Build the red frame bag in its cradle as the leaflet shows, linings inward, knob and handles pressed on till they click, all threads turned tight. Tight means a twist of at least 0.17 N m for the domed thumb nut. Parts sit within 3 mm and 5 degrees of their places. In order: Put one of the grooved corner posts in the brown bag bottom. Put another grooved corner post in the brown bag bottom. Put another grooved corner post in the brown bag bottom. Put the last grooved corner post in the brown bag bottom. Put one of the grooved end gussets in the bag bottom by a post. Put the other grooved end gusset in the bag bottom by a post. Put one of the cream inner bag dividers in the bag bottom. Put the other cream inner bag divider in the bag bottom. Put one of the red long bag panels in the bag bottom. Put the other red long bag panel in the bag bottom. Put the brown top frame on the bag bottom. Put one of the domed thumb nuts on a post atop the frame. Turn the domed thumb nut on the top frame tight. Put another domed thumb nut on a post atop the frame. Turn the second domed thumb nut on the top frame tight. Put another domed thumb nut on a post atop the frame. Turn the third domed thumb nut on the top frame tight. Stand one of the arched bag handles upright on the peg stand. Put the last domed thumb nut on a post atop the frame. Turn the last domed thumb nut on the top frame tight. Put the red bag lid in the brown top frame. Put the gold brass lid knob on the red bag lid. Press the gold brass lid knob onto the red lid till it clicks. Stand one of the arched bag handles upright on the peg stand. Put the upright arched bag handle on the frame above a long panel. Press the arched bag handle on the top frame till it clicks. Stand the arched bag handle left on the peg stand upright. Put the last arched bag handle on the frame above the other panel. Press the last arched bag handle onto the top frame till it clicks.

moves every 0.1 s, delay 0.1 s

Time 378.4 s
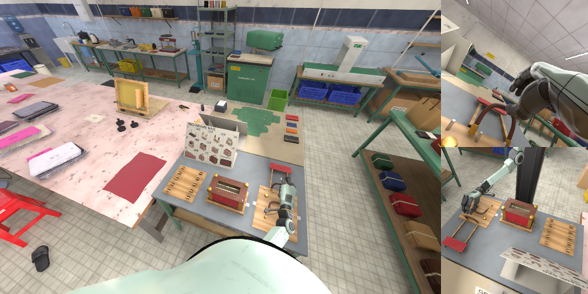C546 R598704370527556579522417551032t519530649i531582650m508582650r486549580e519668255 E523546

R500474500
R500486500
R500496500
R500499500
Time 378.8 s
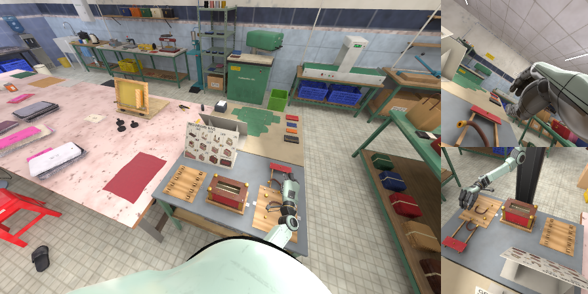C546 R598697370527556579522417551032t519530649i530582650m508582650r486549580e517669254 E523546

hold
hold
hold
B499500500
B491500500
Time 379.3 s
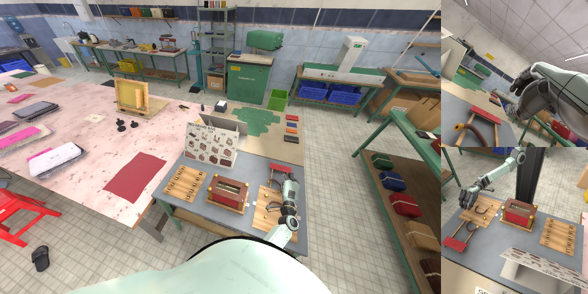C546 R598697370527555579522417551032t519530649i530582650m508582650r486549580e517669254 E523546

R500500500 B479500500
B470500499
B471500499
B480500499
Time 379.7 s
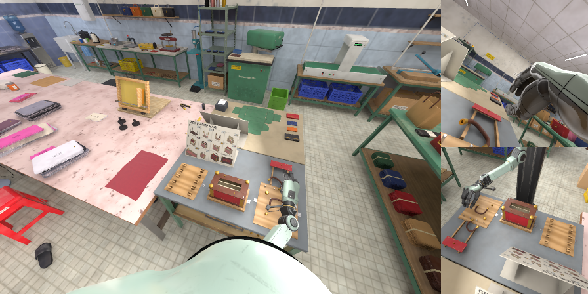C546 R598697370527555579522417551032t519530649i530582650m508582650r486549580e516669253 E523546

hold
hold
hold
hold
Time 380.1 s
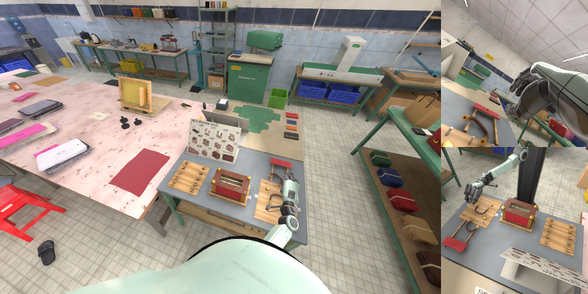C546 R597698369527556579522417551032t519530649i530582650m508582650r486549580e517669253 E523546

hold
hold
hold
hold
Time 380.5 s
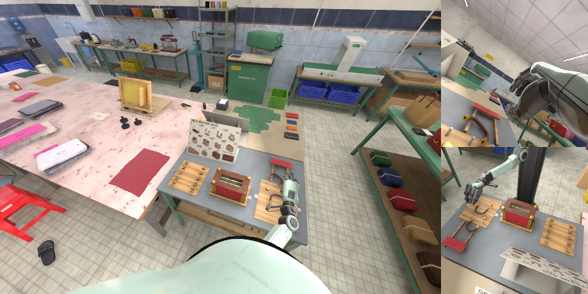C546 R598697370527555579522417551032t519530649i530582650m508582650r486549580e517669254 E523546

R498497495t500497500i500504500m500504500
R496492488t500495500i500505500m500505500
R495490485
R495490486
